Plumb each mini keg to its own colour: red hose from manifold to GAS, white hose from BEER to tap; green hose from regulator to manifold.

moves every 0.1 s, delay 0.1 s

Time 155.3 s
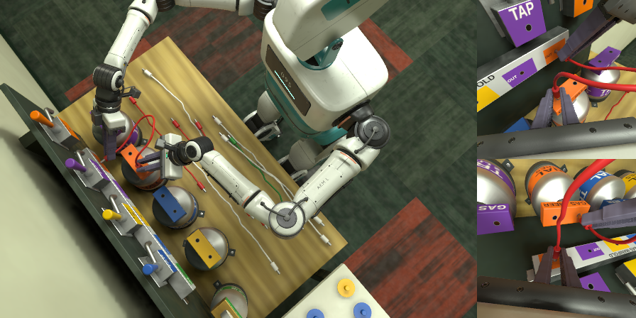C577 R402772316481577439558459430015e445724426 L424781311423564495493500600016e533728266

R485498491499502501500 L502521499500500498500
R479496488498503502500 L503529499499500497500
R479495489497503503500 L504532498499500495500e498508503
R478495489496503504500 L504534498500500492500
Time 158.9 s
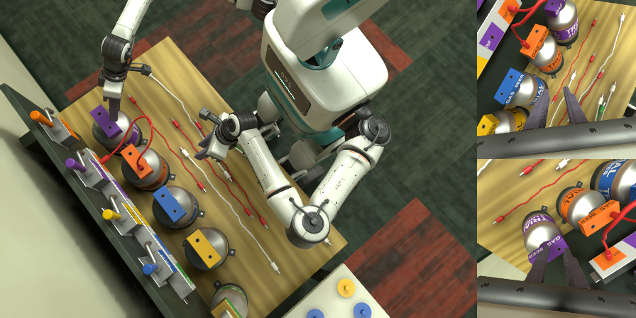C577 R402779355473591468497466406032e449720446 L475777323456590494528520594032e541708261

R499526529505517493500 L518520501493509485500
R499526528505517494500 L513523498492509485491
R500528528505517494500 L507527495492509486500
R500530528505517493500 L502530492492509486500
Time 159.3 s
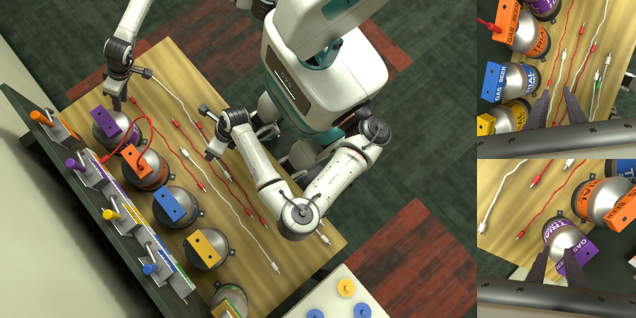C577 R402790368475595482469475408032e450721448 L481787322475596488546523586032e535709266

R500531528505517493500 L497533489492509486500
R501532529505517493500 L492536487493509486500
R501532529505517493500 L489537485493509487500
R500532527505517493500 L488539484492509487500
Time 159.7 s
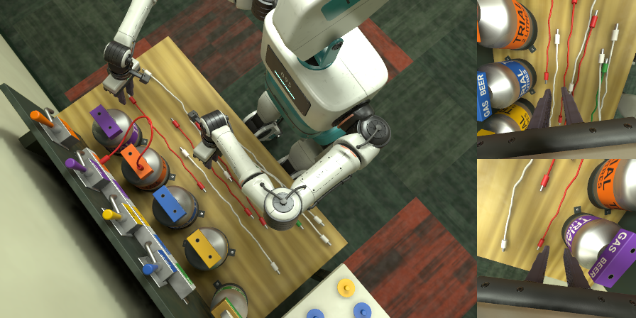C577 R402804381483598495444486418032e450725449 L478803316495598479562520576023e527717273

R499535525505516494500 L486541483492509487500
R497538524505516494500 L484542482493509488500
R493540516504514495500 L483541482494507491500
R489540507503511496500 L483537484496504494500
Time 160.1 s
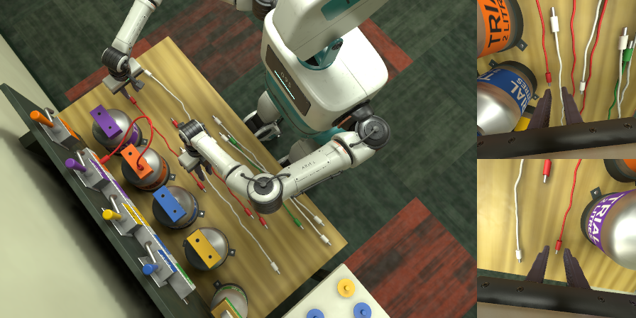C577 R400821390492600505425498434032e449732444 L472821309510594468574514566023e519729285

R489530500 L486526488498502498500
R492517496 L490516492
R496507496 L495507496
hold
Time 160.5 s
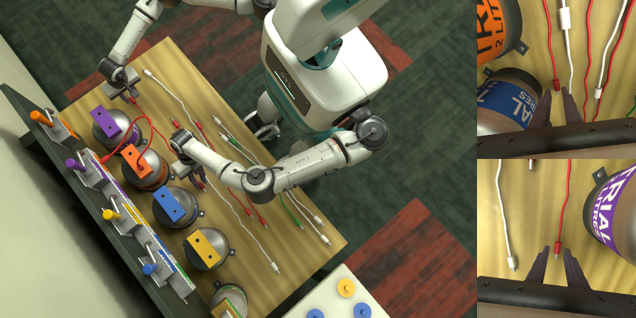C577 R397830390495600507422500437032e447736438 L467829305512594467575514564023e517736290

R499500500500500500500
hold
hold
R501507499 L500507499500501500500
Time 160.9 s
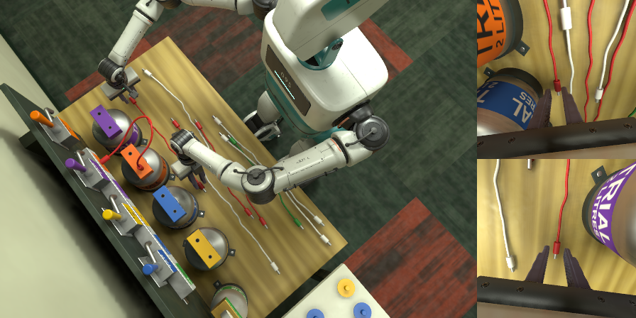C577 R397830390495600507422500437032e447737437 L467829305511594467575514564023e517735289

R500514499 L500514498
R500518500 L500518499500501500500
R500516500 L500516500
R500509500 L500509501
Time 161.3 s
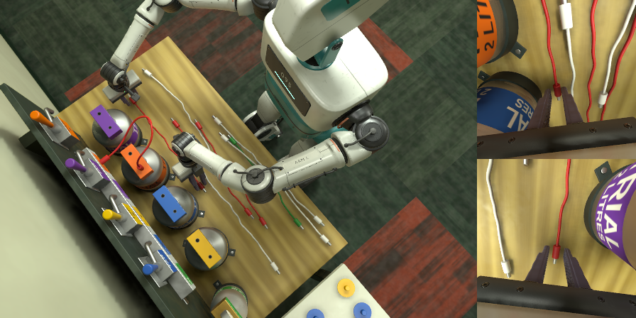C577 R397837390495600507422500437032e447740435 L467836304511594466576514563023e517740291

R500502499 L500502500
R500500500
R500500500500500500468 L500500499500500500477
hold
